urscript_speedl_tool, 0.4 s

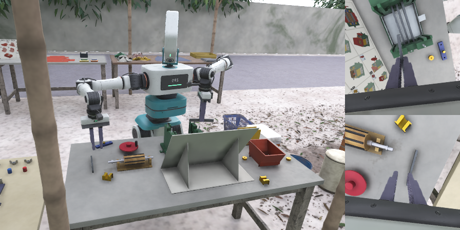R -347 643 1114, 2 100 1, -91 2 -41, 26. L 193 535 1292, 0 100 1, -8 -1 100, 7. Base. Camera 748, 2 37 93, 100 -5 0

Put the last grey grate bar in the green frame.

speedl(in_tool([0.004, 0.066, 0.078, -0.03, -0.01, 0.19]), a=5) # right
rq_move(204) # right
speedl(in_tool([0.167, -0.034, 0.019, 0.00, 0.00, -0.46]), a=5) # left
rq_move(255) # left
set_base([0.000, 0.000, 0.000])
